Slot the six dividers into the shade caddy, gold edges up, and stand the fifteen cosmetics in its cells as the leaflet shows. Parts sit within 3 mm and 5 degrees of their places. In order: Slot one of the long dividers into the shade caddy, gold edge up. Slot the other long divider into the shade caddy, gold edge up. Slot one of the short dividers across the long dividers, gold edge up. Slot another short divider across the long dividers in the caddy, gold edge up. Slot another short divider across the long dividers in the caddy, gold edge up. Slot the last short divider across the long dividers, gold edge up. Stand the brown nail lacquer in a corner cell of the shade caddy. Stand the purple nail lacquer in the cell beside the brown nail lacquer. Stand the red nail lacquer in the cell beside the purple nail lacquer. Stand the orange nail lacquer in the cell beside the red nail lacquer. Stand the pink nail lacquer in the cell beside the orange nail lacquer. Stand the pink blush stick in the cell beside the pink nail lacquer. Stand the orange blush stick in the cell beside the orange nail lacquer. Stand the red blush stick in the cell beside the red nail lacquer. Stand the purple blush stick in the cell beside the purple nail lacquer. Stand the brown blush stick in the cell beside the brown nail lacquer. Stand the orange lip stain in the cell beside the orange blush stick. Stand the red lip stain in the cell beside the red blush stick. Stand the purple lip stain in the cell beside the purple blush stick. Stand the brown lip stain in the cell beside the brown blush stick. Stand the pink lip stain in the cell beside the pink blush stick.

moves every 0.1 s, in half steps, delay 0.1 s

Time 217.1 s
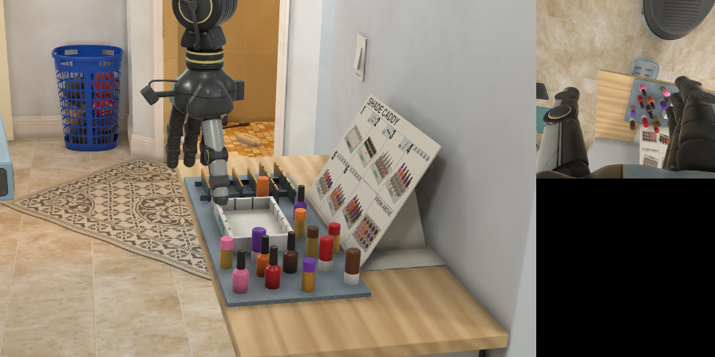C520 R475613560500600500464500593152t500408676i530590678m500590678r470590678e379489592

hold
Ri500503499r500503499
Ri500513494r500513494
Ri500520490r500520490
Ri500528483r500528483
Ri500522485r500522485
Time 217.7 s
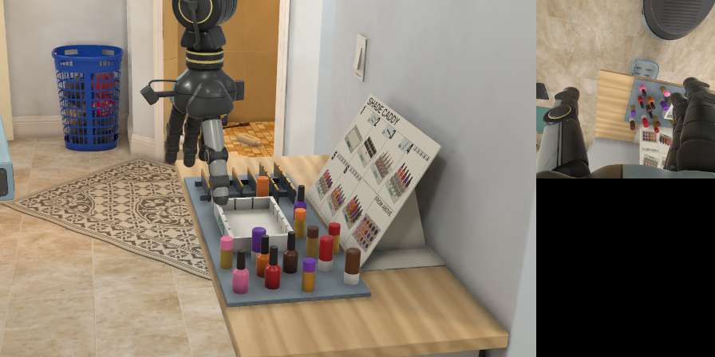C520 R475613560500600500464500593152t500408676i530605671m500590678r470605671e378489592

Ri500512491r500512491
Ri500506495r500506495
Ri500503497r500503497
hold
R503500513t500504500i500502498m500497500r500502498
R509500534500502500500t500507500m500493500
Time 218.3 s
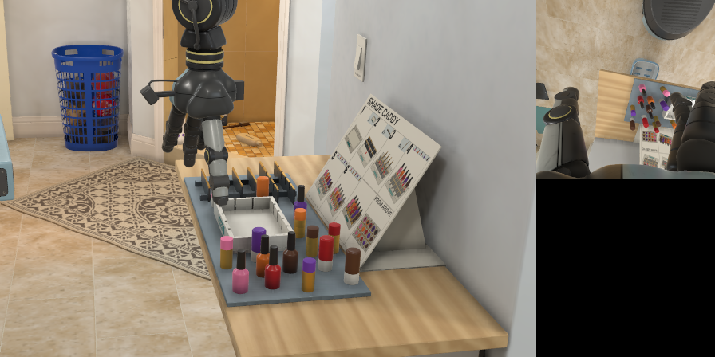C520 R475613560500600500464500593152t500407676i530622660m500590678r470622660e378489592

R517498561500504497500t500510500m500490500
R523498585500506497500t500510500m500490500
R525498601500506497500t500510499m500490499
R529500608503506497500t500508499m500490499
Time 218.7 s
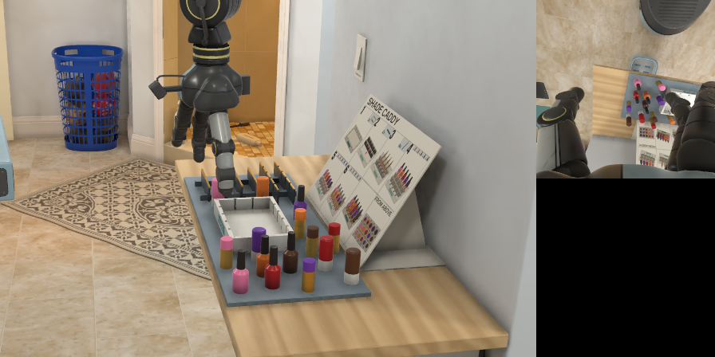C520 R478612572501600500467501594139t500417676i530622660m500579679r470622660e379488596

R529498608502506496500t500507499m500490499
R528498607502506496500t500506500m500496500
R527498609502506496500t500505500
R529500608503506497500t500502501i500502498m500489501r500502498
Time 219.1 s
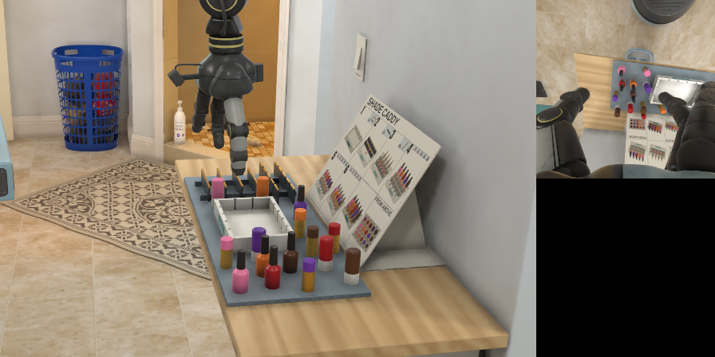C520 R484612594504600500471501596118t500426676i530622660m500568678r470622660e381487603

R528498607503506497500t500497500i500503497m500498500r500503497
R528498607502506496500t500501500
R529498608502504496500m500501500
R529500608502504496500t500504500i500505496m500502500r500505496
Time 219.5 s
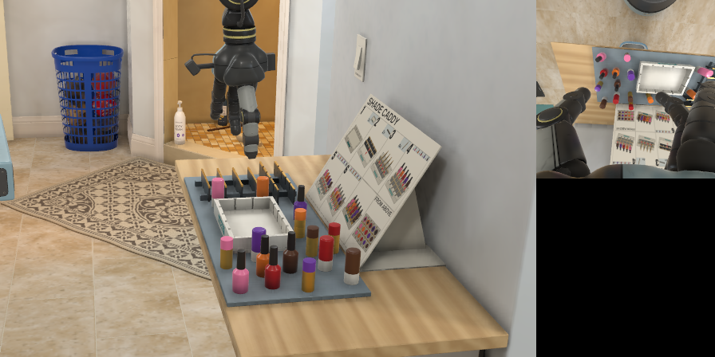C520 R489612614505600501475500597113t500427676i530621660m500563678r470621660e385487609

R529500605502506496500
R527500602502506496500i500503497r500503497e528508518
R523498595502504496500e528510516
R522498580502504496500
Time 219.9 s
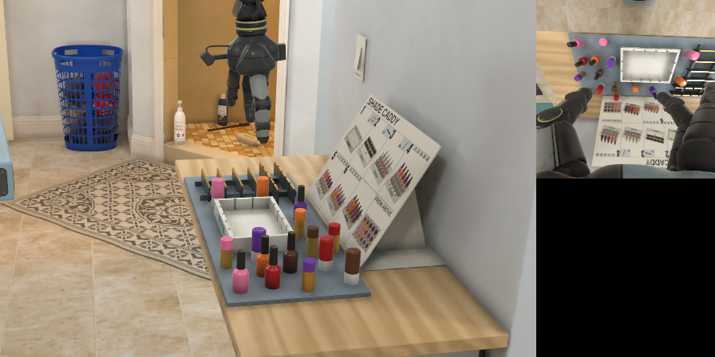C520 R496612639508600501480500598112t500430676i530625657m500566678r470625657e391489614

R516500564
R511500548502502499500
R507500528502502499500
hold
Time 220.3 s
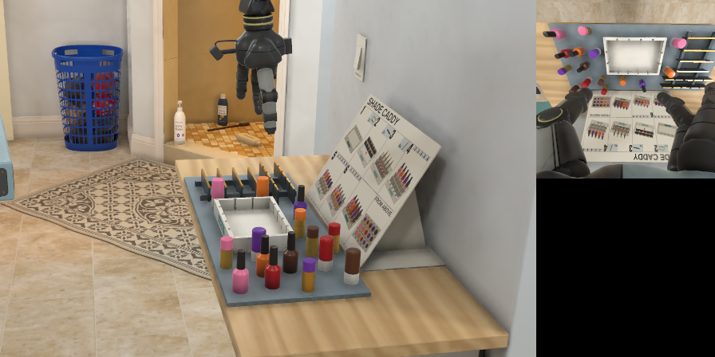C520 R499612653510600501482500598112t500430676i530625657m500566678r470625657e396491617

R500500503
hold
hold
R501504504500496500500t500504500m500496500
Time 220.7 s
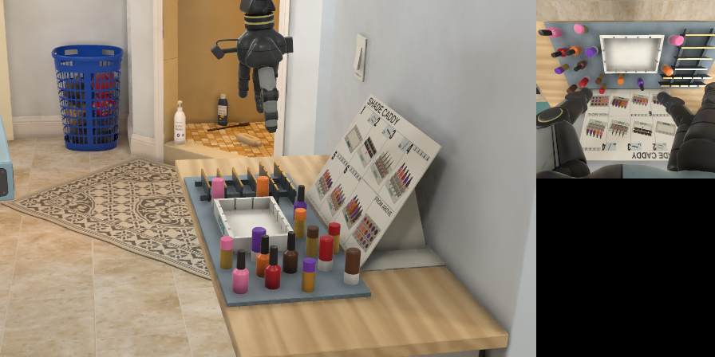C520 R500612655510599502483500599112t500430676i530625657m500566678r470625657e397491618

R501510514500490500500t500507500m500493500
R504520527501482502500t500510500m500490500
R508528538501476502500t500510500m500489500
R510534546500470503500t500508500m500489500
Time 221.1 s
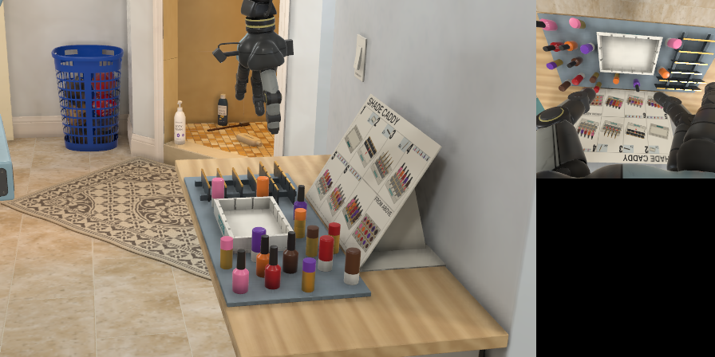C520 R500615659509600503474499596097t500437676i530625657m500558678r470625657e399492617

R510538554500466503500t500506500m500488500
R512542560503462503500t500506500m500488500
R511544558503462503500t500507500m500488500
R511544558503462503500t500508500m500488500
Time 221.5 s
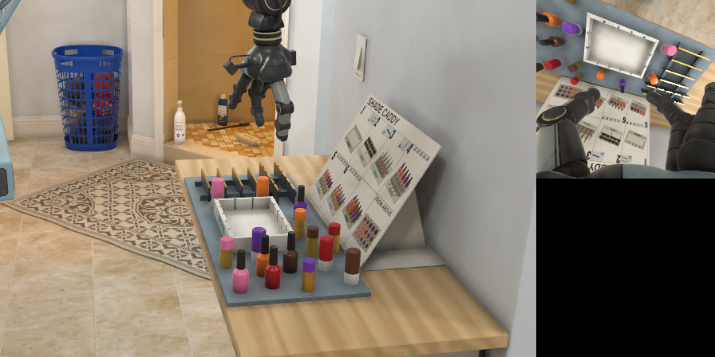C520 R503623670506600505450498587076t500445676i530625657m500544678r470625657e409498617

R511542561500462503500t500509500m500488500
R511544561500462503500t500510500m500488500
R512544560501462502500t500511500m500488500
R511544558501462502500t500512500m500489500
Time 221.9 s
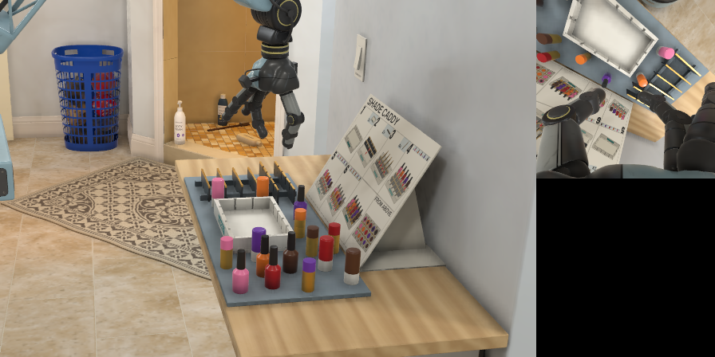C520 R505632683501600506428496569052t500455676i530625657m500530678r470625657e421506619

R512542560500462503500t500512500m500489500
R511542561500462503500t500513500m500494500
R511542561500462503500t500513500m500495500
R511542558500462503500t500513500
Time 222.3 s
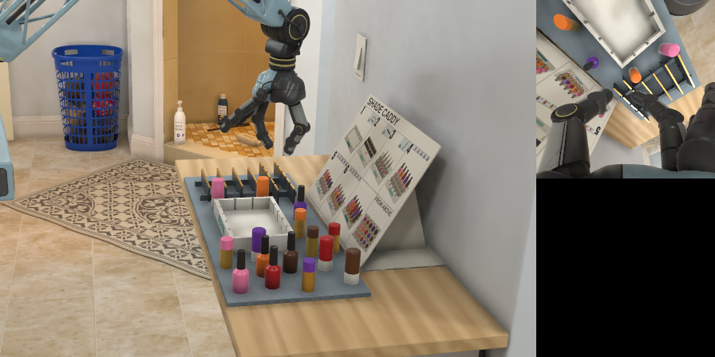C520 R508641695497600506412495547028t500468676i530625657m500519678r470625657e433516623

R511544561500462503500t500502499m500497499
R511544561497464503500t500506497i500497503m500489496r500497503
R511544561498464501500t500503500i500500501m500499500r500501500
R511542561498462501500t500504500m500502501
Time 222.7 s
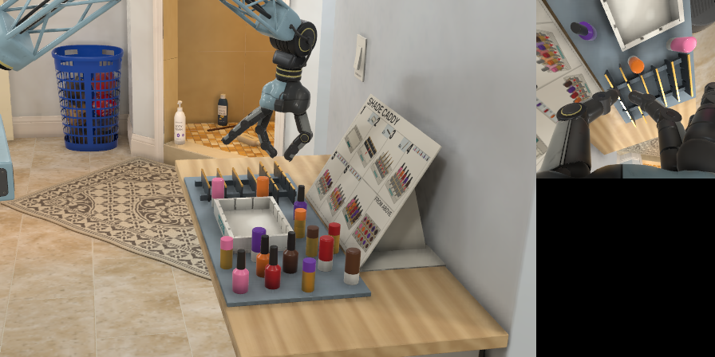C520 R510649706493600504403492524016t500475676i530624657m500515677r470624657e443528630

R510542556498464501500t500503501i500501499r500501499
R509538552498468501500t500502499m500497499r500499500
R508534548498470501500t500502500m500501500r500501499
R507528541498474501500i500502498
